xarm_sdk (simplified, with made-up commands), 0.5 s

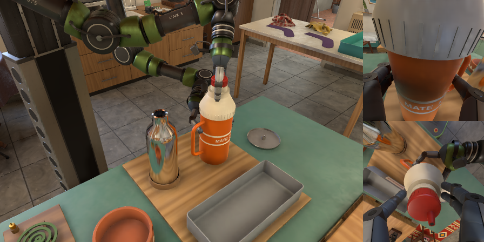R 609 152 1144, 0 0 -100, -48 88 0, 70, tips 0 -44 146, 12 43 147, -12 43 147. L 606 154 1003, 85 -49 -20, -50 -87 0, 96, tips 0 55 145, 12 -58 147, -12 -58 147. Base. Camera 936 -453 1520, -49 64 -59, 80 60 -1
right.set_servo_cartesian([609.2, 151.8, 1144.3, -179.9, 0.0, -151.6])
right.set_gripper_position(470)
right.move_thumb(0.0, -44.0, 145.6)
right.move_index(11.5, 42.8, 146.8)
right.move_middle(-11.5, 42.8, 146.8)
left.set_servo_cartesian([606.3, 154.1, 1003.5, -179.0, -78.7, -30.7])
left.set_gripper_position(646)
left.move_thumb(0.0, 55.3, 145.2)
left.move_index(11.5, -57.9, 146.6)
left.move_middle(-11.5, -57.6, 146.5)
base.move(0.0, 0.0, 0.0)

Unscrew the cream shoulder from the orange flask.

right.set_servo_cartesian([609.4, 151.9, 1144.0, -179.9, -0.1, -151.1])
right.set_gripper_position(280)
right.move_thumb(0.0, -12.0, 138.5)
right.move_index(11.5, 17.0, 142.8)
right.move_middle(-11.5, 16.3, 142.6)
left.set_servo_cartesian([606.0, 154.4, 1003.4, -179.2, -78.7, -30.7])
left.set_gripper_position(546)
left.move_thumb(0.0, 27.9, 143.7)
left.move_index(11.5, -34.2, 146.7)
left.move_middle(-11.5, -34.0, 146.6)
base.move(0.2, 0.0, 0.0)
